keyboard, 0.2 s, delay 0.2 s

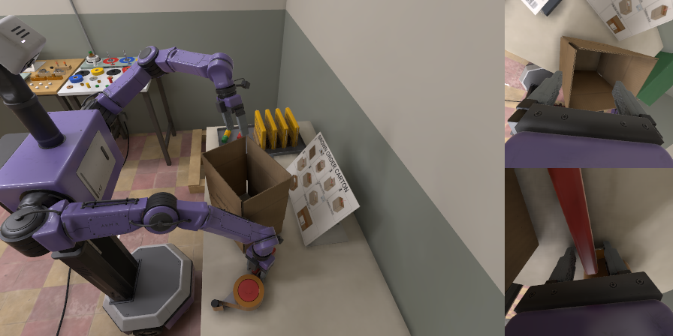R 23 944 361, -11 98 -13, 77 0 -64, 52. L -52 539 713, 22 94 -26, 54 -34 -77, 94. Base. Camera 961, 1 72 69, 100 -1 0

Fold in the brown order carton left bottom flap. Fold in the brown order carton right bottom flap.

R> r38
